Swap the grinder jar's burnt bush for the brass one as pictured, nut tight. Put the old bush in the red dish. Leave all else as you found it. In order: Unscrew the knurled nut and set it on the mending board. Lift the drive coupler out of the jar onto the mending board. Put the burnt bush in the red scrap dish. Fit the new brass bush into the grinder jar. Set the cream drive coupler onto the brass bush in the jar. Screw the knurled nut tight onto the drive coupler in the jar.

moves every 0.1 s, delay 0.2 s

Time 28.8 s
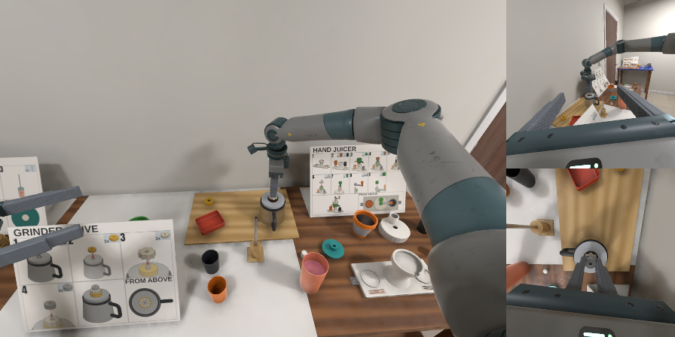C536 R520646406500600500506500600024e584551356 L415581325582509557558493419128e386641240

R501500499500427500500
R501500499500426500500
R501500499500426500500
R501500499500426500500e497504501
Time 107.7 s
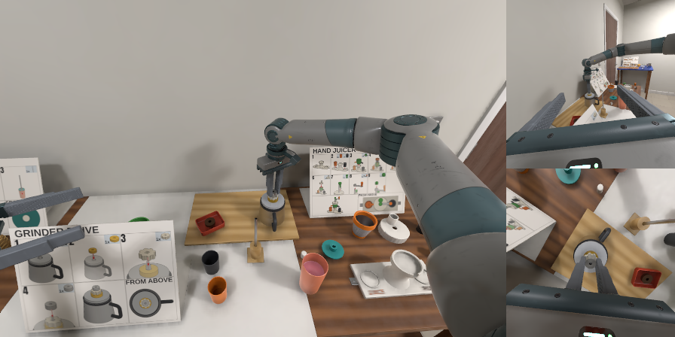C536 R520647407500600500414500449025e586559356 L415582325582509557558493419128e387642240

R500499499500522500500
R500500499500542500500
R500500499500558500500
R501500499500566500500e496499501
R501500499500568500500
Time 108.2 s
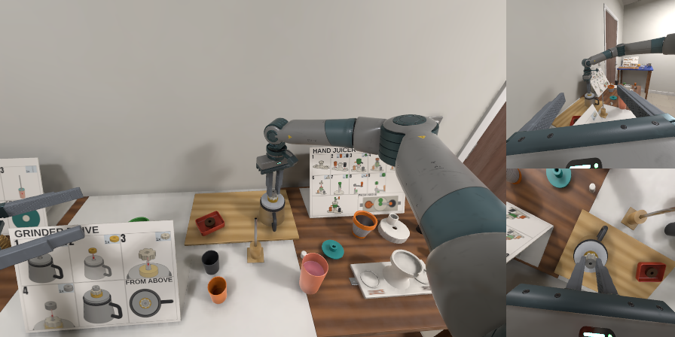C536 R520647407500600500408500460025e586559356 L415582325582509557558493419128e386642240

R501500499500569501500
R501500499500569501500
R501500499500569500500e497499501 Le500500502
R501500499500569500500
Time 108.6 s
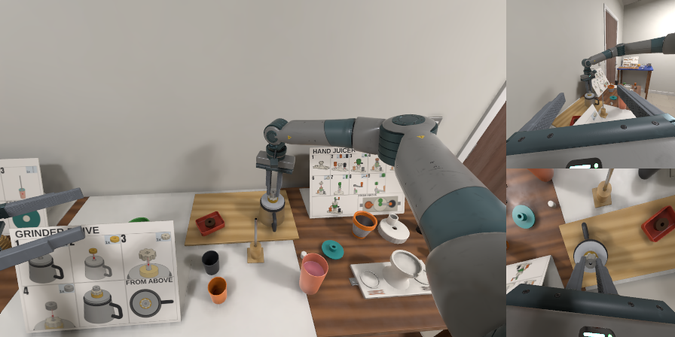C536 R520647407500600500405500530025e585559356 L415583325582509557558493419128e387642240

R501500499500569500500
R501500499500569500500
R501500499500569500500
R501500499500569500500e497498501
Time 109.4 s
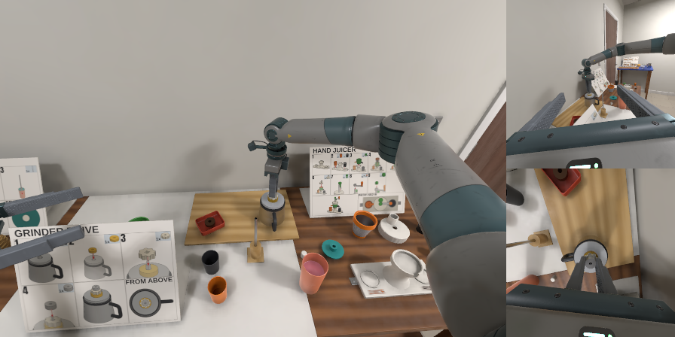C536 R519646407500600500538500592025e585557356 L415582325582509557558493419128e386641240

R501500498500569500500
R501500498500569500500e497499501
R501500498500569500500
R501500498500569500500
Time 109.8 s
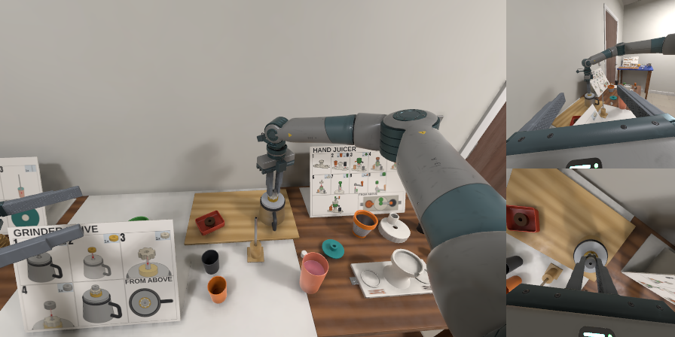C536 R520646407500600500588500548025e585556356 L415581325582509557558493419128e386641240

R501500498500569500500
R500500498500569500500e494498502 Le500499502
R500500498500569500500
R500500498500569500500
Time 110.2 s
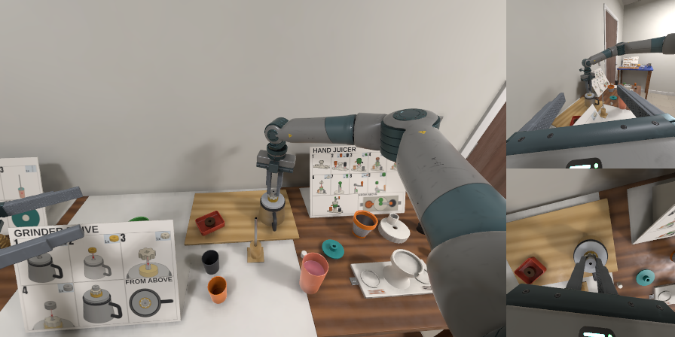C536 R520647407500600500593500463025e585556356 L415582325582509557558493419128e386641240

R500500498500569500500
R500500498500569500500
R500500498500566500500e495497501
R500500498500548500500
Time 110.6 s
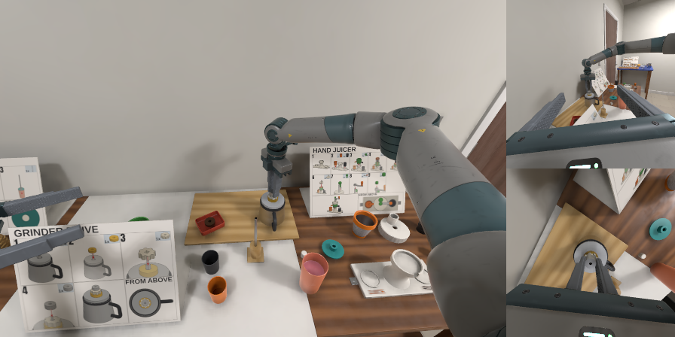C536 R520647407500600500540500408025e585555356 L415582325582509557558493419128e386641240

hold
hold
hold
hold
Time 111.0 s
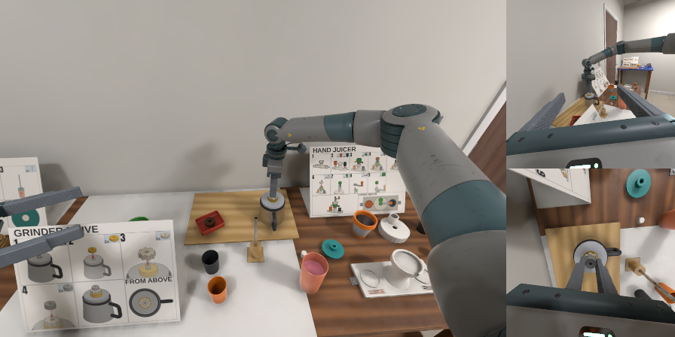C536 R520646407500600500482500402025e584554356 L415582325582509557558493419128e386641240

R500500499500500500500
R500500499500500500510
R500499499
R500498499500488500500
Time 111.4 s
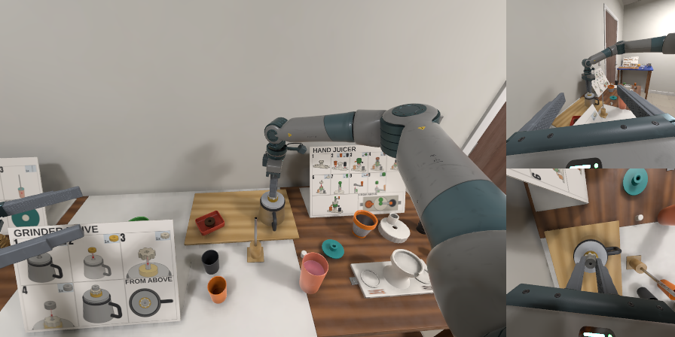C536 R520646407500600500480500402025e584554356 L415582325582509557558493419128e386641240

R500498499500467500500
R500498499500448500500
R501499499500437500500
R501499499500433500500
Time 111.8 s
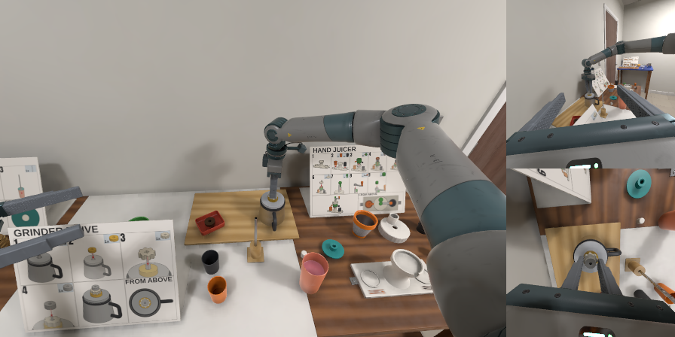C536 R520647407500600500486500401035e584554356 L415582325582509557558493419128e386641240

R501499499500432500500
R500498499500431500500e496503501
R500499498500431500500
R500499499500431500500
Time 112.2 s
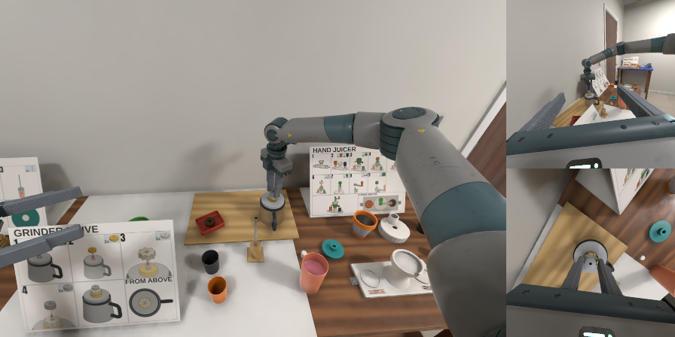C536 R520646407500600500560500420035e585555356 L415582325582509557558493419128e386641240

R500499499500431500500
R501499499500431500500e498502501
R501499499500431501500
R501499499500431501500
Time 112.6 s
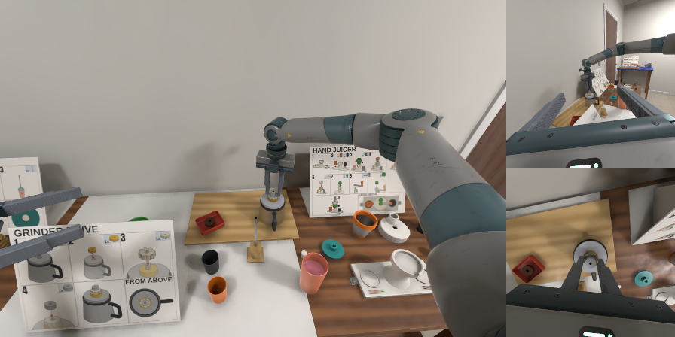C536 R520647407500600500599500485035e585556356 L415582325582509557558493419128e386641240

R500499499500431501500
R500499499501431500500
R500499499501431500500e497501501
R500499499500431500500
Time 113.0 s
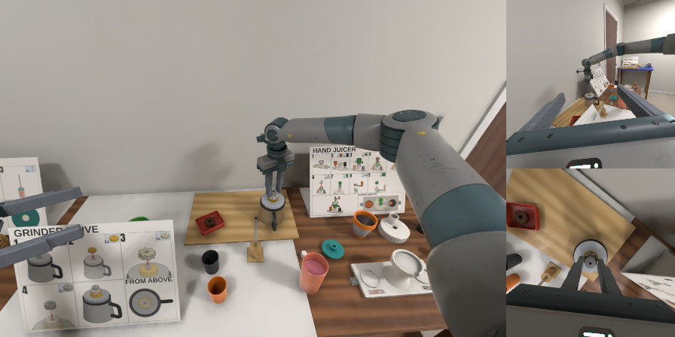C536 R520647407500600500581500558035e585557356 L415582325582509557558493419128e386641240

R500498499500431500500
R500499498500431500500
R500499498500431500500
R501499498500431500500
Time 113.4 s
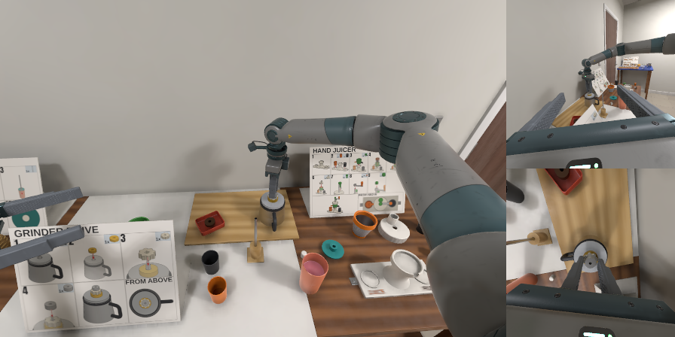C536 R520647407500600500517500599035e585558356 L415582325582509557558493419128e386642240

R501499499500431500500
R501499499500431500500e495501502
R500499499500431500500
R500499499500431500500
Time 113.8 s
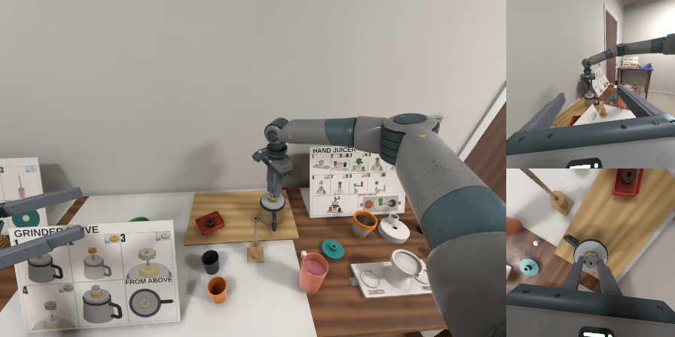C536 R520647407500600500443500582035e586559356 L415582325582509557558493419128e386642240

R500499499500431500500
R500499499500431500500
R500499499501431500500
R500499499501443500500
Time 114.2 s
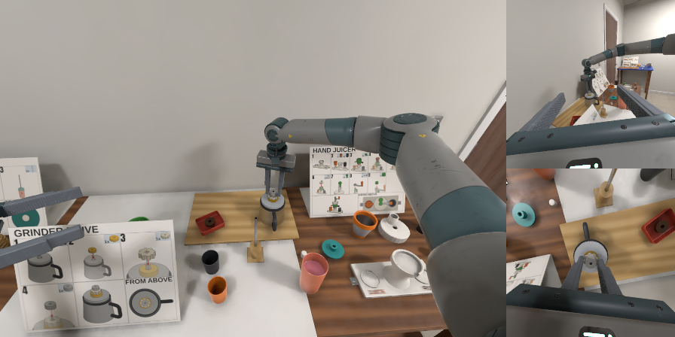C536 R520647407500600500404500528035e586559356 L415582325582509557558493419128e386641240

R501499499500464500500
R501499499500483500500
hold
R500499499500498500465
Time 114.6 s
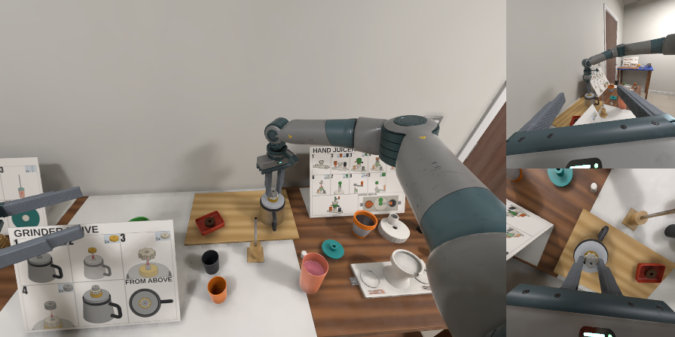C536 R520647407500600500411500454035e586560356 L415582325582509557558493419128e386641240

Re496497501
hold
hold
R501499499500512500500
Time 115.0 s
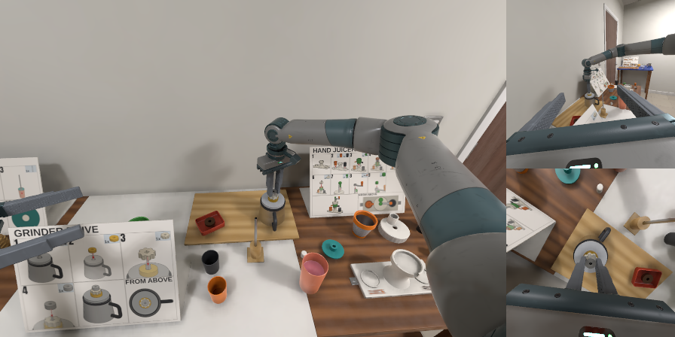C536 R520647407500600500414500449024e586559356 L415582325582509557558493419128e386641240

R501499499500533500500
R501499499500552500500
R501499499500563500500
R501499499500567500500
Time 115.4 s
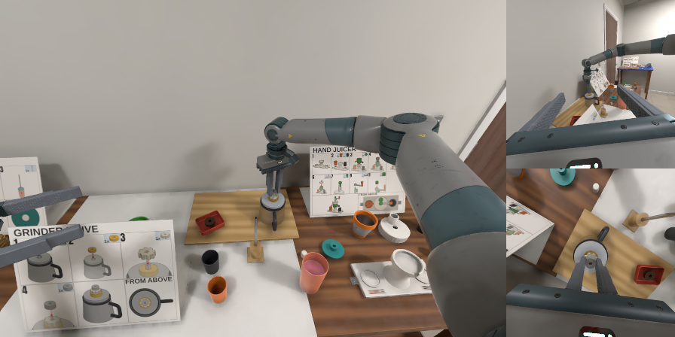C536 R520646407500600500408500460024e586558356 L415581325582509557558493419128e386641240

R501499499500569500500
R501499499500569500500e496499501
R501500499500569500500
R500500499500569500500
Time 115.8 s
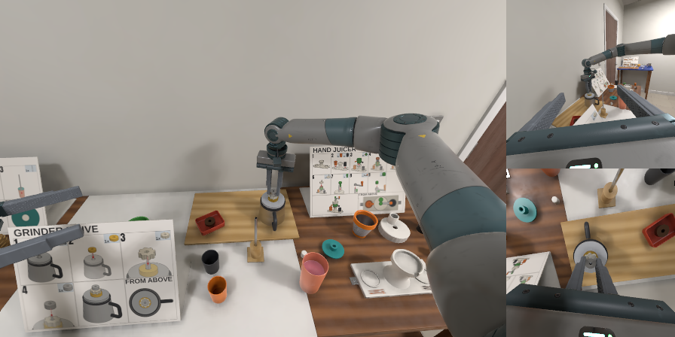C536 R520646407500600500405500531024e586559356 L415581325582509557558493419128e386641240

R500500499500569500500
R500500499500569500500e496498501
R500500499500569500500
R501500499500569500500
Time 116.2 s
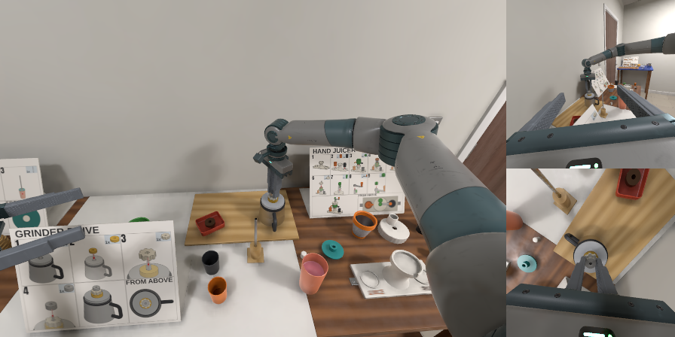C536 R520648407500600500454500589024e585559356 L415583325582509557558493419128e387642240

R501500499500569500500
R501500499500569500500
R501500499500569500500e495499502
R501500499500570500500
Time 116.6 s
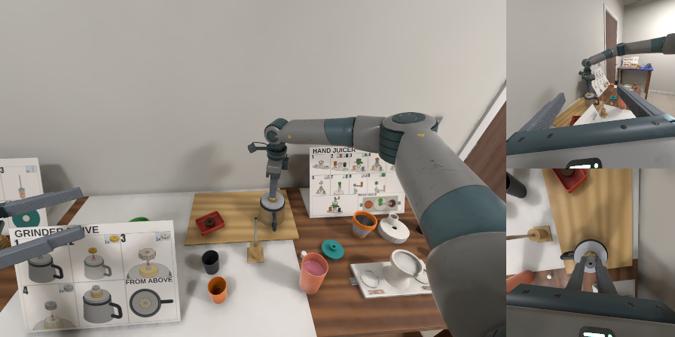C536 R520647407500600500530500596024e585558356 L415582325582509557558493419128e387642240

R500500499500570500500
R500500499500569500500
R500500499500569500500
R501500499500569500500e496498502
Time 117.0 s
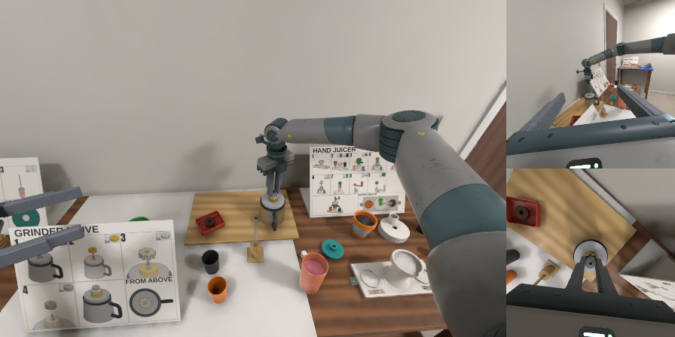C536 R520647407500600500583500555024e585557356 L415582325582509557558493419128e386641241

R501500499500569500500
R501500499500569500500
R501500499500569500500
R501500499500569500500
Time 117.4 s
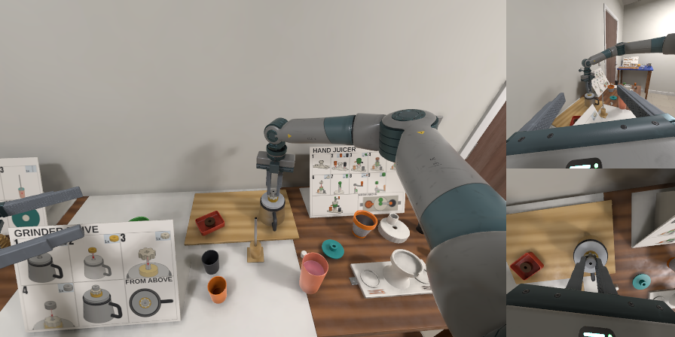C536 R520647407500600500598500481024e585556356 L415582325582509557558493419128e386641240

R501500499500569500500e496497501 Le500500501
R501500499500569500500
R501500499500569500500
R501500499500558500500
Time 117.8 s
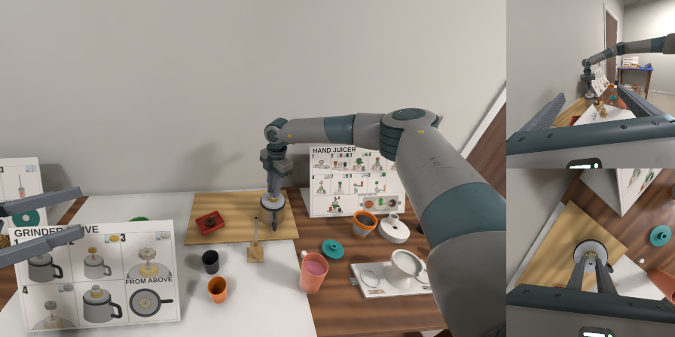C536 R520647407500600500548500412024e585556356 L415582325582509557558493419128e386641240

R501500499500537500500
hold
R501500499500506500500
hold
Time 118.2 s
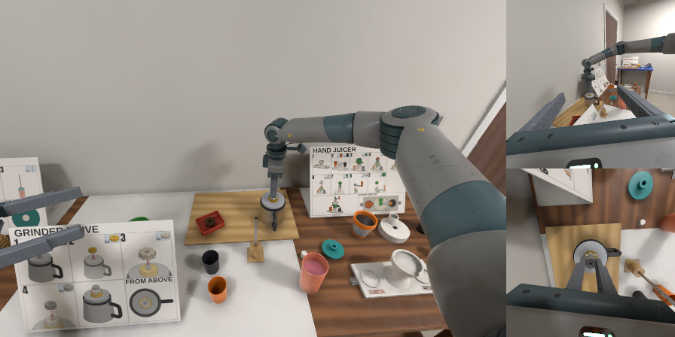C536 R520647407500600500484500401024e584555356 L415582325582509557558493419128e386641240

hold
hold
R501499499500499500511
R501499499500496500500
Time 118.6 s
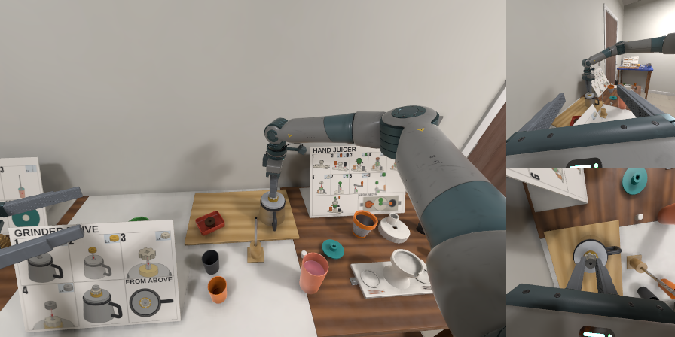C536 R520647407500600500479500402024e584555356 L415582325582509557558493419128e386641240

R500498499500478500500
R500497499500457500500
R500498498500441500500
R500498499500434500500e496503501
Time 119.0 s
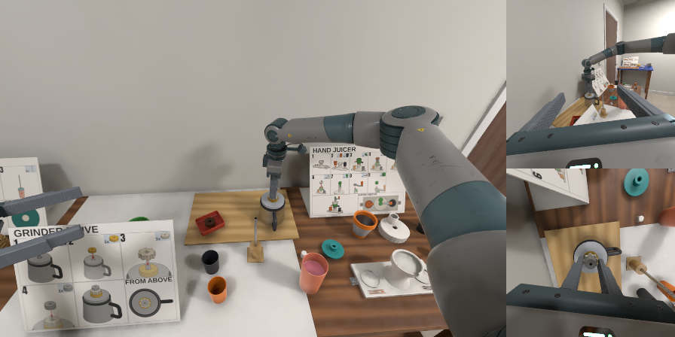C536 R520647407500600500485500401035e584555356 L415582325582509557558493419128e386641240

R500499499500432500500
R500499499500431500500
R500499499500431500500
R501499498500431500500
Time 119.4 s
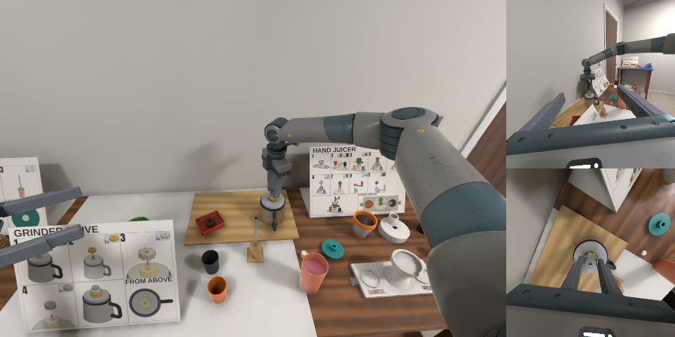C536 R520647407500600500551500414035e584555356 L415582325582509557558493419128e386641240

R501499498500431501500e499502501
R500499499500431501500
R500499499501431501500
R500499499501431500500
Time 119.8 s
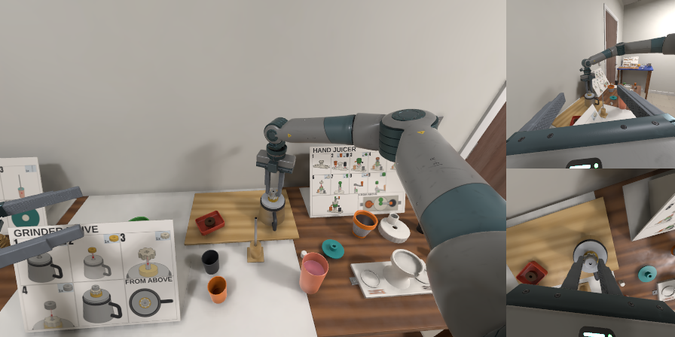C536 R520647407500600500597500475035e585556356 L415582325582509557558493419128e386641240

R501499499501431500500
R500499499500431500500
R500499499500431500500e495502502
R500499499500431500500
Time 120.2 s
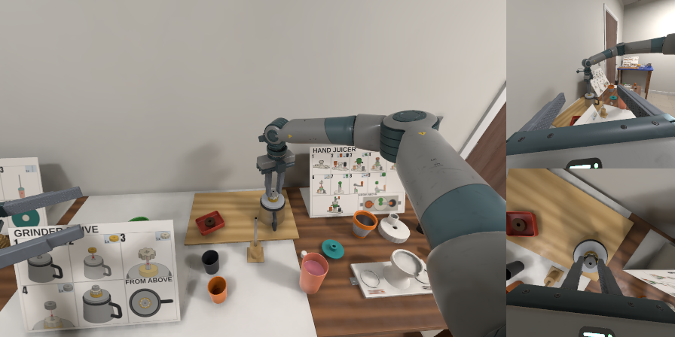C536 R520647407500600500587500550035e585557356 L415582325582509557558493419128e386641240

R500499499500431500500
R500498499500431500500
R501499499500431500500
R501499499500431500500
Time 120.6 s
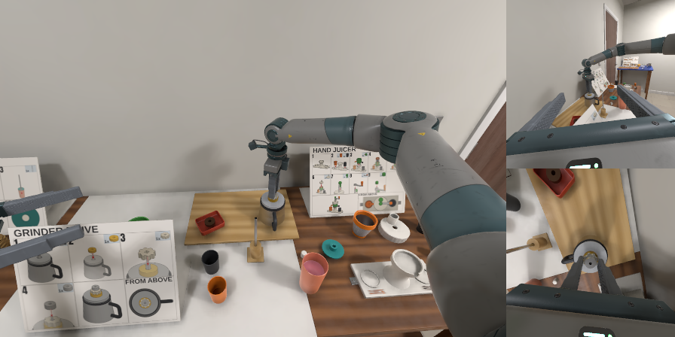C536 R520647407500600500527500596035e585557356 L415582325582509557558493419128e386641240

R501499498500431500500e497502501
R500499498500431500500
R500499499500431500500
R500499499500431500500
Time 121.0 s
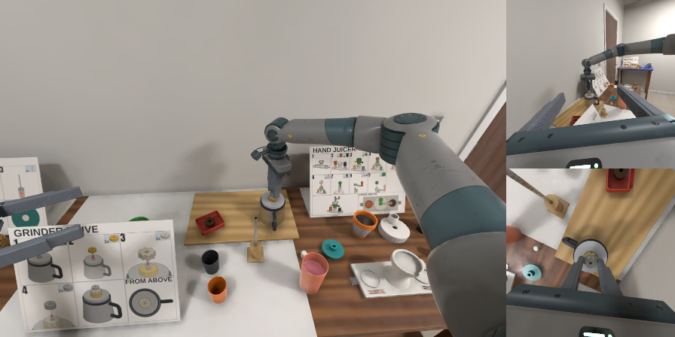C536 R520647407500600500451500587035e586558356 L415582325582509557558493419128e386641240

R501499499500431500500e496501501
R500499499500431500500
R500499499501431500500
R500499498501435500500
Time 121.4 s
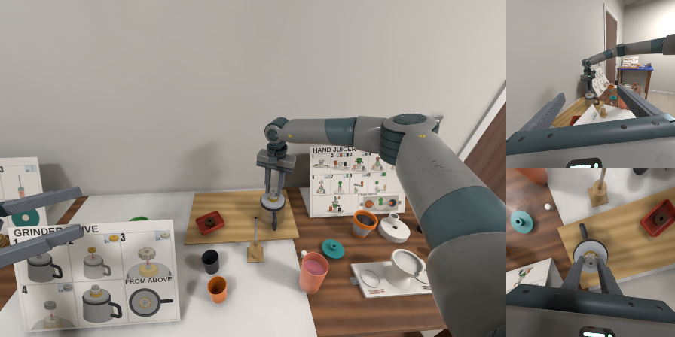C536 R520647407500600500404500528035e586559356 L415582325582509557558493419128e386641240

R500499499500453500500
R501499499500473500500
R500499499
R500499499500497500465
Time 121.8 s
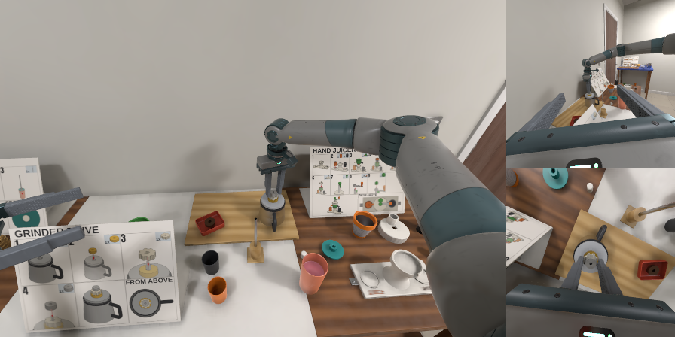C536 R520647407500600500407500464035e586560356 L415582325582509557558493419128e386642240

hold
R501499499
hold
R501499499500504500500
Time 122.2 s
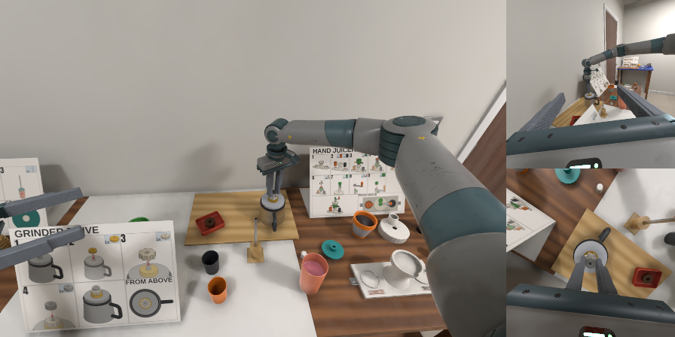C536 R520647407500600500414500450025e586560356 L415582325582509557558493419128e387642240

R501499499500522500500
R501500499500543500500
R501500499500559500500e495499502
R501500499500566500500
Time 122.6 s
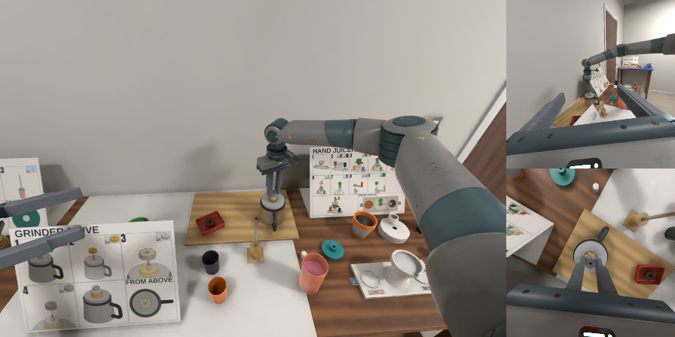C536 R520647407500600500408500460024e586560356 L415582325582509557558493419128e387642240

R501500499500568500500
R501500499500568500500
R501500499500569500500
R501500499500569500500e495499502
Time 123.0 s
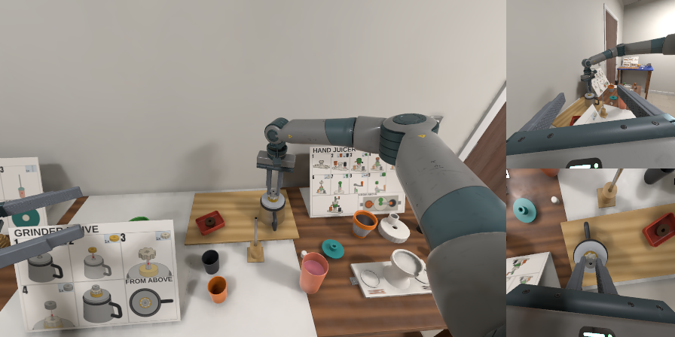C536 R520647407500600500405500532024e586559356 L415582325582509557558493419128e386641240

R501500499500569500500
R501500499500569500500
R501500499500569500500
R501500499500569500500
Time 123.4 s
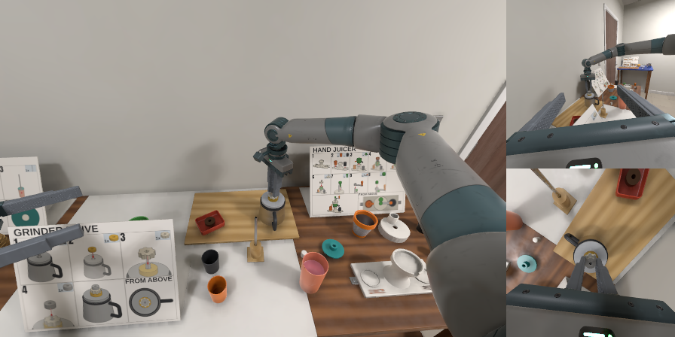C536 R520646407500600500454500589024e585558356 L415581325582509557558493419128e386641241

R501500499500569500500
R501500499500569500500e496497501
R501500499500569500500
R501500499500569500500
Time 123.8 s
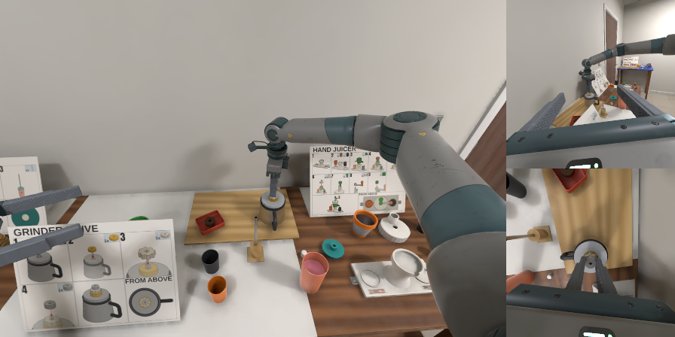C536 R520646407500600500530500595024e585557356 L415581325582509557558493419128e386641241

R501500499500569500500
R501500499500569500500
R501500499500570500500
R501500499500570500500e495499502
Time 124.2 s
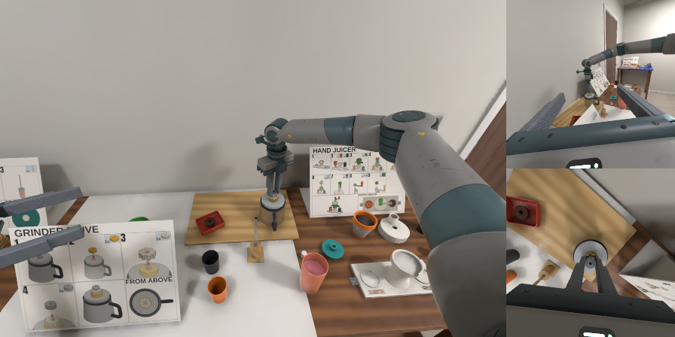C536 R520647407500600500588500547024e585557356 L415582325582509557558493419128e386641240

R501500499500570500500
R501500499500569500500
R501500499500569500500
R501500499500569500500
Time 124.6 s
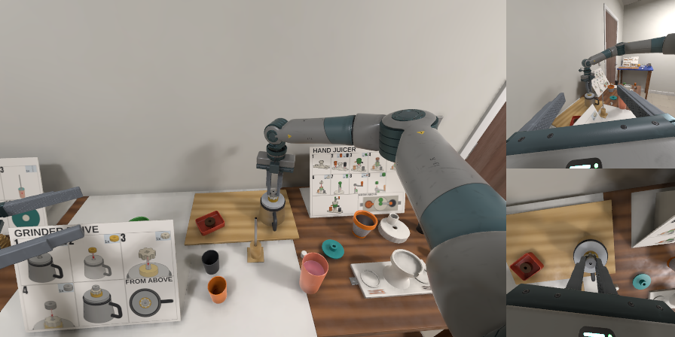C536 R520647407500600500596500471024e585556356 L415582325582509557558493419128e386641240

R501500499500569500500e496498502
R501500499500569500500
R501500499500569500500
R501500499500566500500
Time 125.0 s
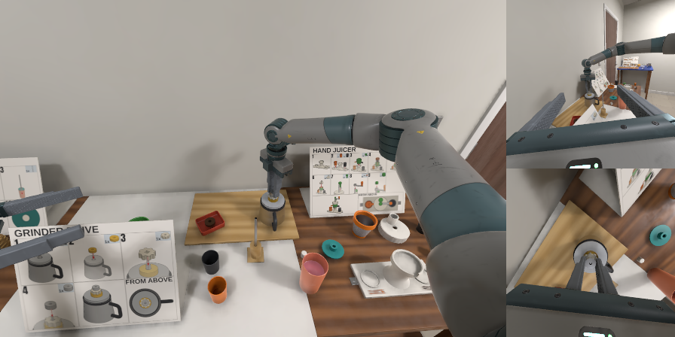C536 R520647407500600500548500412024e585556356 L415582325582509557558493419128e386642240

R501500499500548500500
hold
hold
hold
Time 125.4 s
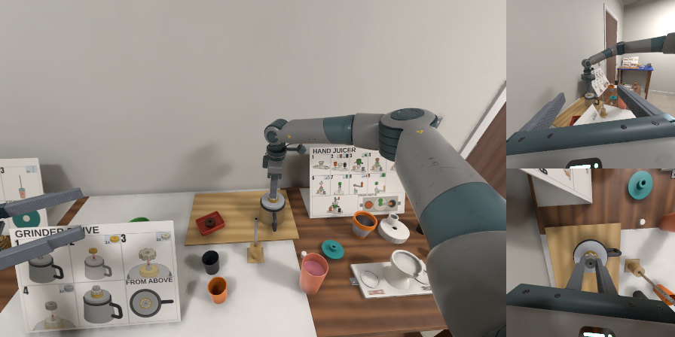C536 R520648407500600500484500401024e584556356 L415583325582509557558493419128e387642240

hold
hold
R501499499500500500510
R501499499500496500500
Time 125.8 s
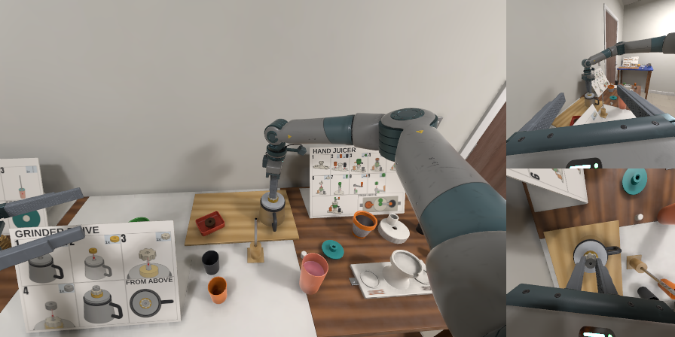C536 R520648407500600500479500402024e584556356 L415583325582509557558493419128e387642240

R501498499501478500500
R500498499501457500500e497500501 Le500500502
R500498498500441500500
R500498499500434500500
